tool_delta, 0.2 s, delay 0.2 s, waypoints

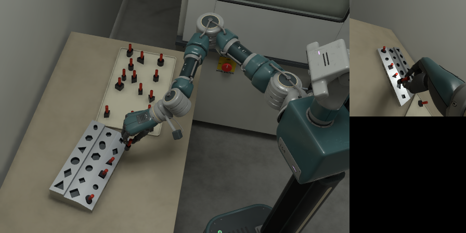R -24 1262 864, -24 97 3, -93 -22 -30, 1, tips 15 36 124, 16 58 125, 7 44 67, -10 41 60, -21 41 54. Base. Camera 2213, 8 79 61, 100 -10 0

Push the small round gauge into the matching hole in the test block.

R573569519491490521499t501506498i501494498m500500500r500499500l500500500 B499500500
